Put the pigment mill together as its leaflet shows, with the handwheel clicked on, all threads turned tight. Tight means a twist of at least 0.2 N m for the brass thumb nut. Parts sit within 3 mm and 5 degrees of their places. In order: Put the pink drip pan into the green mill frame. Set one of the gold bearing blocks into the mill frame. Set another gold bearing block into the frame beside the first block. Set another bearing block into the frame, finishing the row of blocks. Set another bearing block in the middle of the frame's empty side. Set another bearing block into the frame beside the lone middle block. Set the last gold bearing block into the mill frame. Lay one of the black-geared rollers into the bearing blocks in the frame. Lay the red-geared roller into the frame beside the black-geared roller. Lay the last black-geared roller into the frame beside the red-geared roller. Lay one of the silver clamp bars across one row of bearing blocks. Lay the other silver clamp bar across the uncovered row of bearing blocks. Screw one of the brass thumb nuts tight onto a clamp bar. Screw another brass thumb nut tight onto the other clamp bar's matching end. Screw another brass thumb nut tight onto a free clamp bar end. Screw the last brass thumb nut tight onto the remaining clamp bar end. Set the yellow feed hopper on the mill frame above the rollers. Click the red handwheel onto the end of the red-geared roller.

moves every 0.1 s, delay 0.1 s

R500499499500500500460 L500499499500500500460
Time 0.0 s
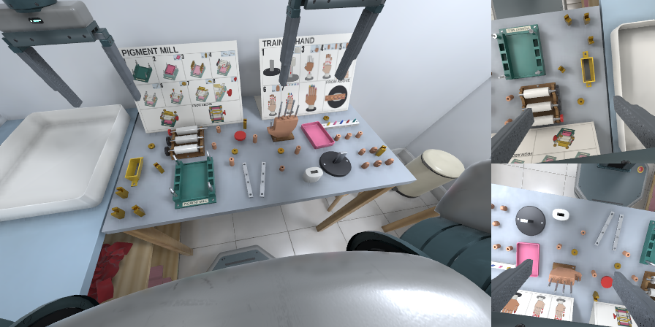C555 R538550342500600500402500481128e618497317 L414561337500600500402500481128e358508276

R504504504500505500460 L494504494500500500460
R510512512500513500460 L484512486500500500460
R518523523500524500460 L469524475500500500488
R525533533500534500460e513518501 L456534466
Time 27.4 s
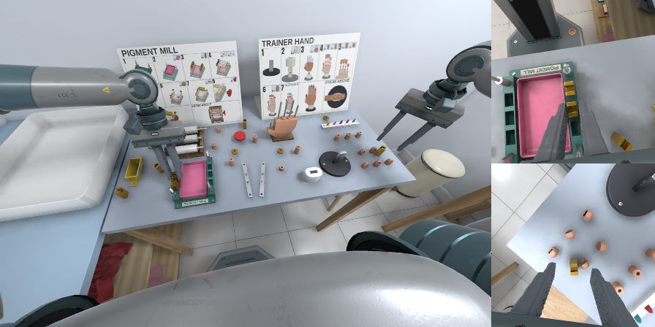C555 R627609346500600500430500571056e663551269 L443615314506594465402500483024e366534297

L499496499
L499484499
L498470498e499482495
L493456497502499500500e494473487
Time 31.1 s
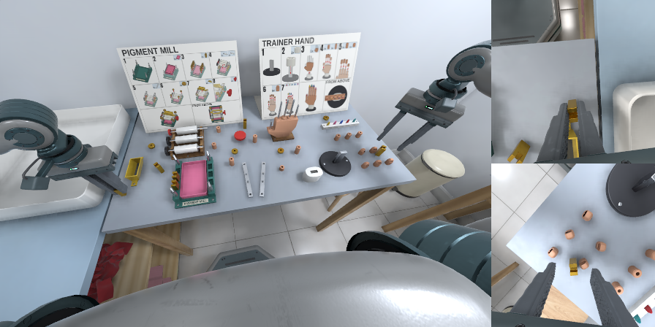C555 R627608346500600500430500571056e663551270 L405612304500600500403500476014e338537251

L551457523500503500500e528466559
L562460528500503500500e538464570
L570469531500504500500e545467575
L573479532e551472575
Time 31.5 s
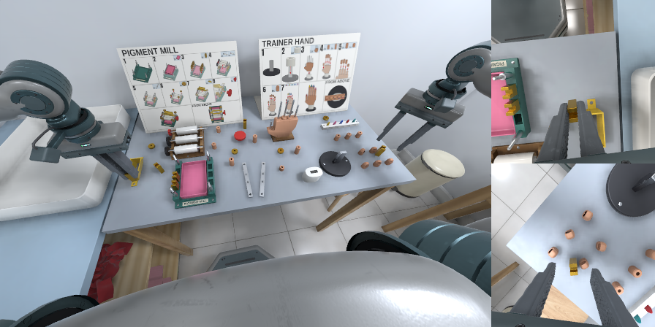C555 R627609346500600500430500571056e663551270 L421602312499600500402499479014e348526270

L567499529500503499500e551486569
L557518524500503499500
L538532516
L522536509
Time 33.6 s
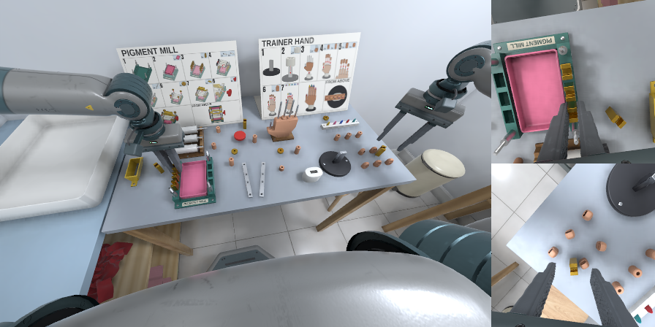C555 R627609346500600500430500571056e663551269 L442616321500600500402500483014e364531294

hold
R500507500500492500476 L499500499500500500510
R501516501500485500500
R501521502500481500500 L499499499
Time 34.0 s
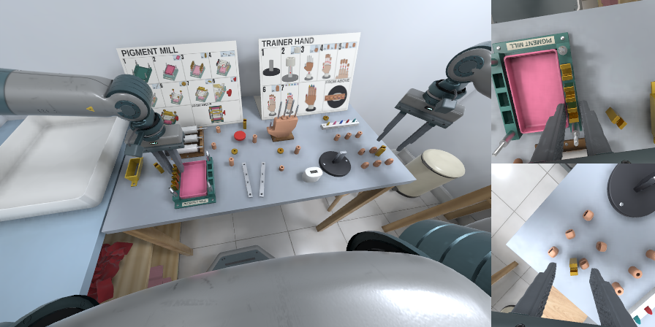C555 R627610346500600500426500567032e663551270 L442616321500600500402500483024e364531294

R501522502501481500500 L500496499
R500516501501486499500 L500484499e501488498
R499510500 L499470499e499480494
R499504499 L498454499e498472490
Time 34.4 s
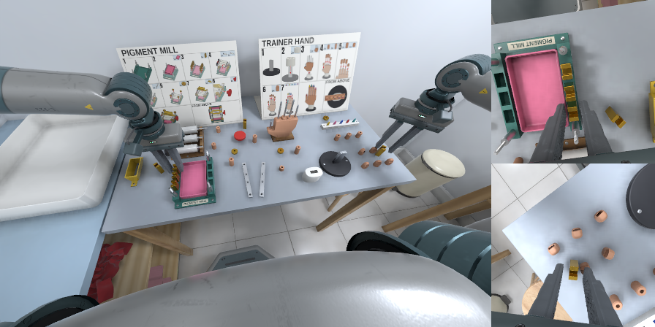C555 R628616347500600500415500553032e663551269 L442612321500600500402500483024e364529293

R499501499500499500468 L494445501500500500540e498469487
L482445506500500500540e491473480
L469452512500500500539e484481474
L451465520e476494468
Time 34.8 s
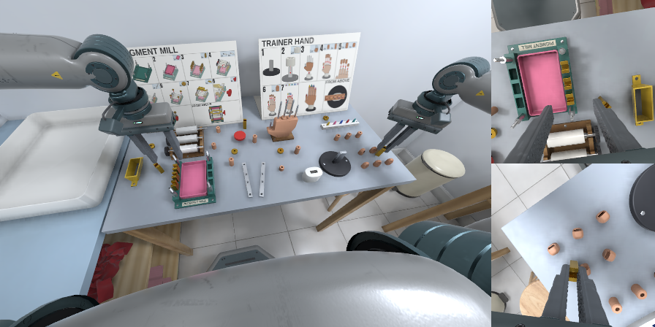C555 R627617347500600500415500553014e663551270 L438596323500600501402500483080e361520288

L438477526e473504466
L428488530e473511467
R500497499 L424495532e476515471
R500485499 L422498532e479514474
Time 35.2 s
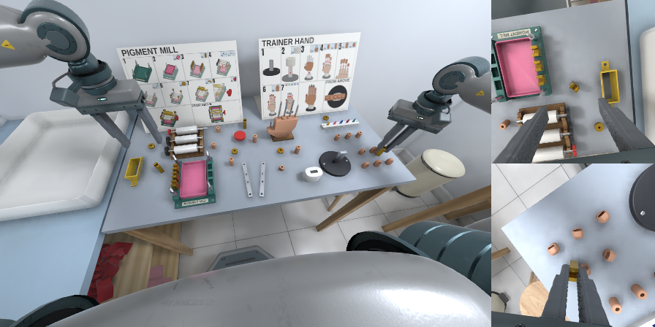C555 R628617347500600500415500553014e663551270 L418590332500600500402500483081e353522277

R499469499 L422500533e484512479
R493453498 L422500532500500500500
R486445496 L424501531
R471448494500497500500 L434501526
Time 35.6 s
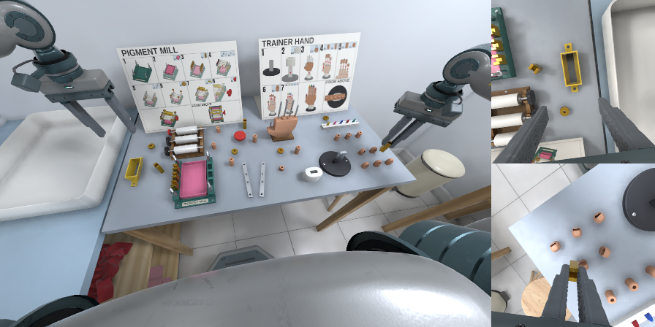C555 R626606347500600500415500553014e663550271 L395590342501600499402501483081e348526271

R455457491500494500500 L448501521
R439471489500491500500 L467501513
R428482486499490500500 L483500506
R420490485499489500500e485469539
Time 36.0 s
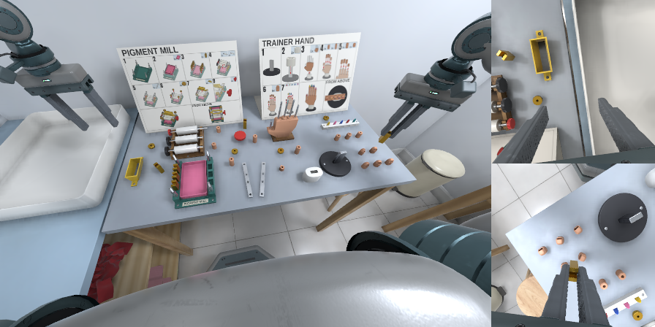C555 R611595344501600501411500546014e661545277 L382591347501600499402501483081e347528270

R416494484499489501500e481464543
R414496483500488501500
R414497483500488501500
R413497482500488501500
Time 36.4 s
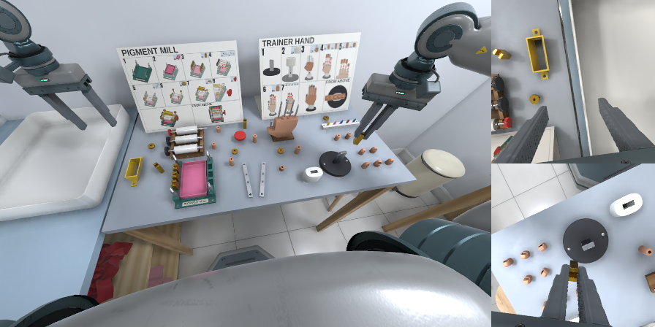C555 R582593339501600501406501533014e654533291 L382591348501600500402501483081e347528269

R413497483499488501500e455459561
R412497483499488502500e447459562
R412497483499488502500e439459562
R412498483499488502500e431463561
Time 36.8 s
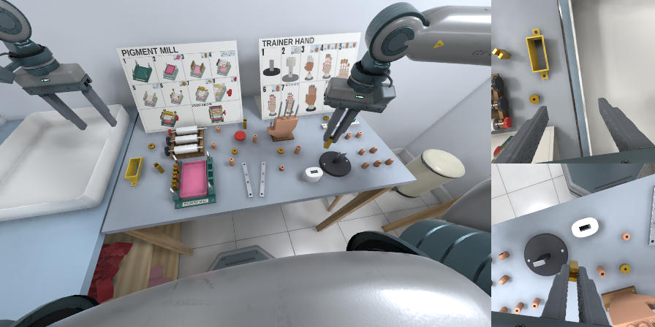C555 R555593334501600500402501521014e639520310 L382591347500600500402500483081e348528269

R412499483500488501500e424467560
R412501483500488501500e418472557 L500499499
R412502483500488501500e413475552
R413505483500488501500e410481547
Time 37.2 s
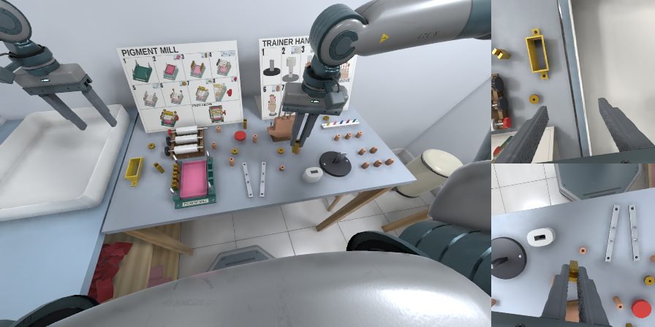C555 R529593329501600501400501509014e615510328 L382591347501600500402500483081e348528269

R413507483499488502500e407485540
R413510483499488502500
R413512483500488502500
R414515483500488501500e405504525
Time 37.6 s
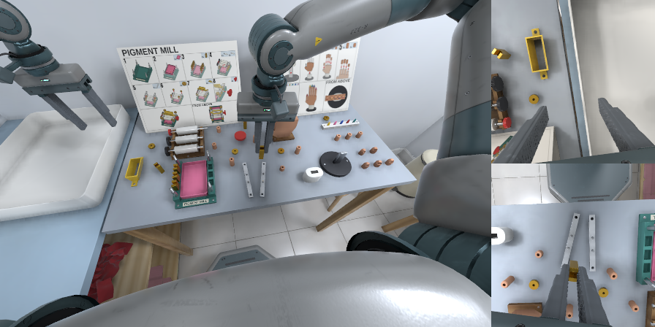C555 R506595325501600500400501498014e586506339 L382591347501600500402501483081e348528269

R416517484500488501500e406509519
R421519485500489501500e413512513
R429521487500490502500e424516509
R445524490e441518506
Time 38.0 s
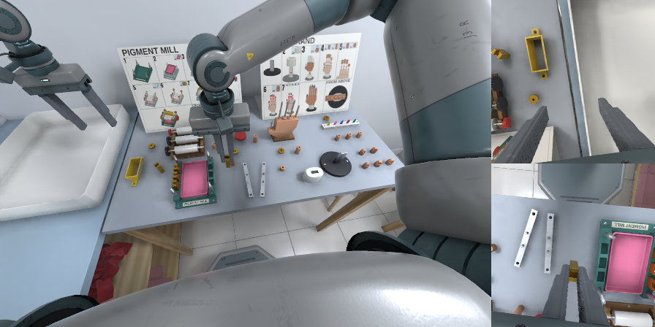C555 R481601320501600500401501486014e558508344 L382591347501600500402501483081e348528269

R462525493
R479519496
R490511498
hold
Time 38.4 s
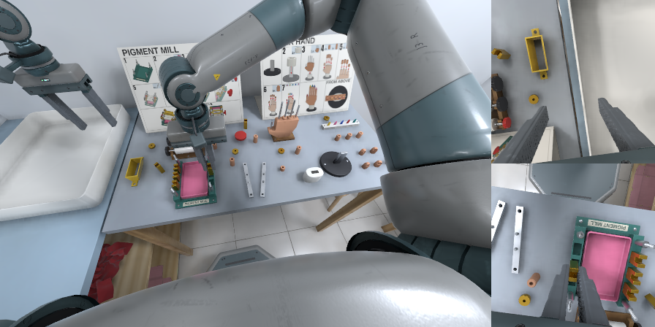C555 R472608318500600500402500482014e548512345 L382591347501600500402501483081e348528269

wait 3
R501499499
hold
R502499499 L502498499
L504498500
R502499499
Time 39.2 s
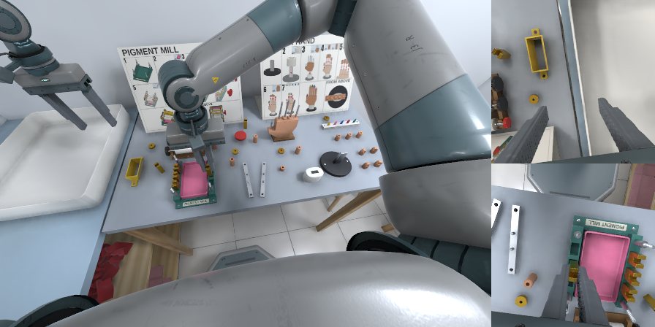C555 R471608318500600500402500482014e547513345 L382591347501600500402501483081e348528269

hold
hold
hold
R501500499
R502501499
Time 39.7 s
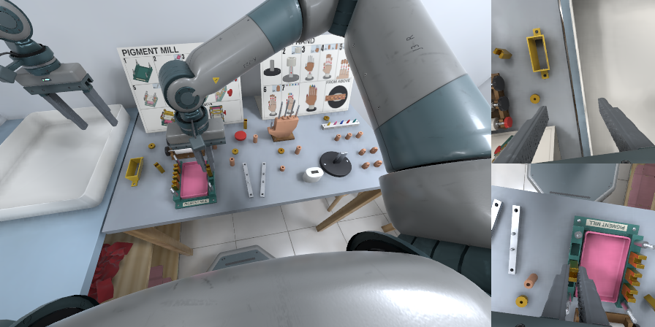C555 R471608318500600500402500483014e547513345 L383591348501600500402501483081e348528270

R502503499
R502505499
R501506499
R501506499
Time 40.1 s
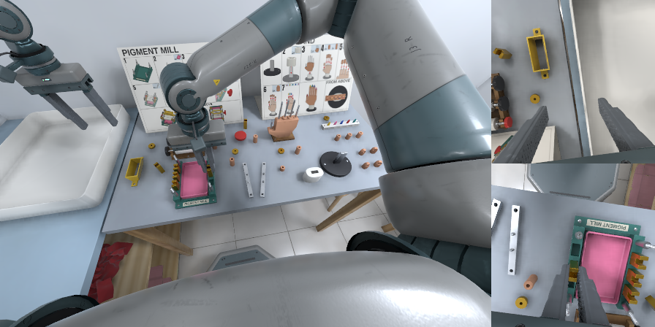C555 R472610318500600500402500483014e547514345 L383591348501600500402501483081e348528270

R501507499
R501507499
R501507499
hold
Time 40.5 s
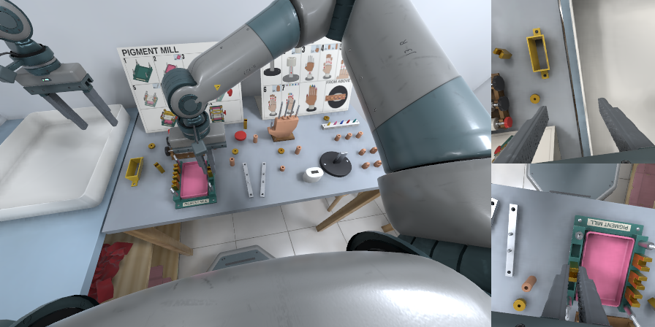C555 R472612319500600500402500482014e547515346 L383591348501600500402501483081e348528270

hold
hold
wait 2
R501500499500500500511
R501499499
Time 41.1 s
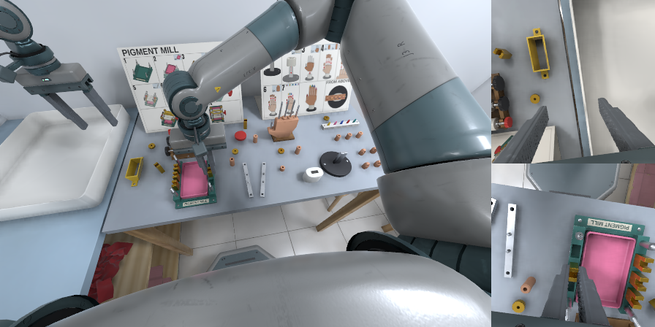C555 R472612319500600500402500483016e546516346 L383591348501600500402501483081e348528270

hold
R502496499 L504499498500499501460
R502485500 L513504493500494501460
R504473503 L526510487500488501460
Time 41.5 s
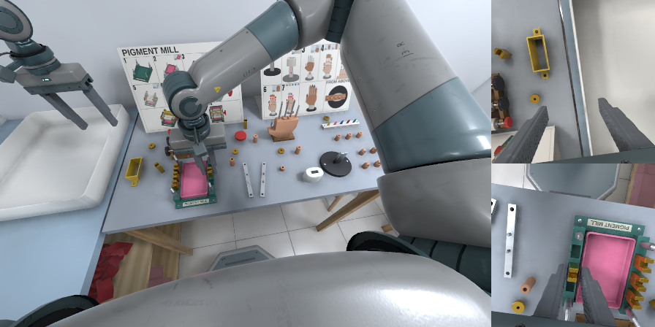C555 R472612318500600500402500483025e547515346 L383591347500600500402500482066e349528270

R510463513 L542518478500480500482e502501504
R517459524500500500540 L555525471500474500500e503501506
R525464536500500500540 L564529466500469500500
R531471546500500500540e544494498 L568531464500467500500
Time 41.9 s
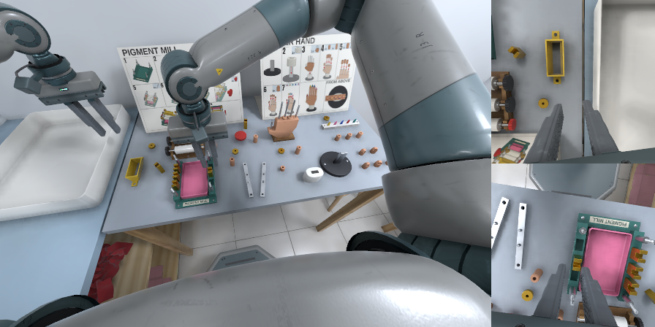C555 R475602323500600500402500483043e555510345 L395597342499600500407499462033e349528271

R537480555500500500522e547500499 L568531463500467499500
R541486562 L566530464500468499500
R543489565 L557526468499472499500
R544491566 L545521475499478499500
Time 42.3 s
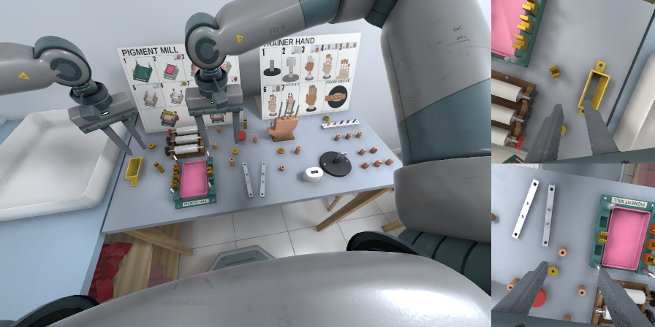C555 R485595340500600500402499482080e570511344 L415607331499600500426500433033e352529277

R545491566 L529513484499486499500
R545492566e532510497 L516506491
R544492565
R542492562501500499500
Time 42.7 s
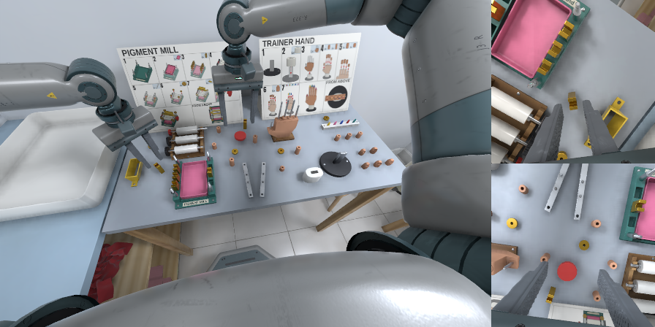C555 R498593361499600499402499482080e582514343 L424611326499600500437499422033e354530281

R536493553
R528494542
R518496526
hold
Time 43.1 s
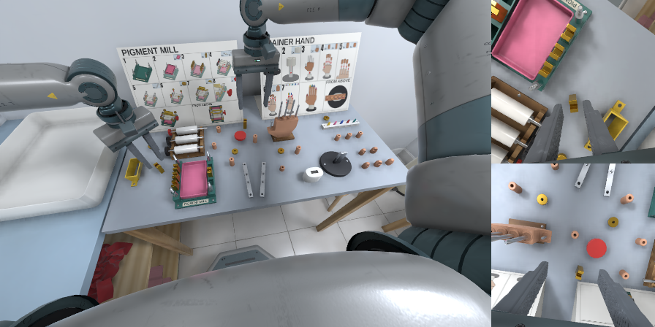C555 R508591377500600499402500482080e586516343 L425611326500600499438499422033e354529281

hold
hold
R501499500
R501499500500500500500
hold
